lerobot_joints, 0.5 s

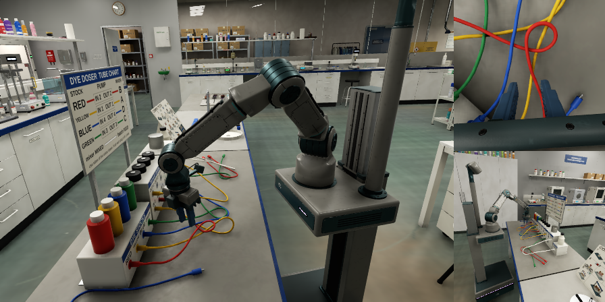R joints -43 48 -43 97 32 57 127, 561 110 102, -11 -9 -99, -66 75 1, 31. Torso joints 553. Base. Camera 581 835 599, -20 -91 -35, -97 22 -3
{"j1.pos": -43.2, "j2.pos": 47.9, "j3.pos": -42.8, "j4.pos": 96.8, "j5.pos": 32.3, "j6.pos": 56.5, "j7.pos": 127.2, "grip.pos": 28, "t1.pos": 553.2, "forward.pos": 0.0, "left.pos": 0.0, "turn_left.pos": 0.0}

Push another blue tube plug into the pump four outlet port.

{"j1.pos": -45.3, "j2.pos": 64.9, "j3.pos": -44.5, "j4.pos": 73.1, "j5.pos": 40.9, "j6.pos": 84.3, "j7.pos": 166.6, "grip.pos": 28, "t1.pos": 553.0, "forward.pos": 0.2, "left.pos": 0.0, "turn_left.pos": 0.0}
